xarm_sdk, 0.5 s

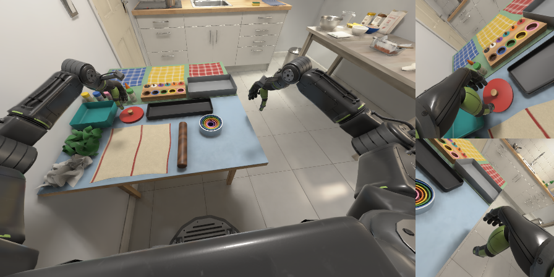R 589 -309 108, 0 0 -100, 97 22 0, 70, tips 15 4 125, 21 90 126, 4 89 126, -12 90 122, -27 91 108. L 680 309 104, -1 0 -100, -100 0 1, 48, tips 15 -15 125, 21 -78 125, 4 -78 125, -12 -79 122, -28 -81 109. Base. Camera 97 -11 518, 60 -9 -79, -14 -99 0
right.set_servo_cartesian([588.8, -308.5, 107.5, -179.9, -0.2, 102.8])
right.set_gripper_position(621)
right.move_thumb(15.0, 4.0, 124.8)
right.move_index(20.7, 89.5, 125.8)
right.move_middle(4.2, 88.8, 125.7)
right.move_ring(-12.3, 89.9, 122.0)
right.move_little(-27.3, 91.1, 108.2)
left.set_servo_cartesian([680.1, 309.5, 103.9, 179.3, -0.2, -90.1])
left.set_gripper_position(421)
left.move_thumb(14.6, -15.4, 124.6)
left.move_index(20.9, -78.0, 124.9)
left.move_middle(4.1, -77.9, 124.9)
left.move_ring(-12.4, -78.7, 121.7)
left.move_little(-27.7, -80.7, 109.1)
base.move(0.0, 0.0, 0.0)

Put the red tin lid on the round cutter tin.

right.set_servo_cartesian([589.2, -307.9, 108.0, -179.9, -0.2, 102.9])
right.set_gripper_position(620)
right.move_thumb(15.0, 4.1, 124.8)
right.move_index(20.6, 89.7, 125.7)
right.move_middle(4.2, 89.0, 125.7)
right.move_ring(-12.2, 90.1, 122.0)
left.set_servo_cartesian([701.5, 314.4, 75.4, 179.6, -0.1, -90.1])
left.set_gripper_position(423)
left.move_thumb(14.7, -15.7, 124.5)
left.move_index(20.9, -78.2, 125.0)
left.move_middle(4.1, -78.1, 124.9)
left.move_ring(-12.4, -78.5, 121.7)
base.move(0.0, 0.2, 0.0)
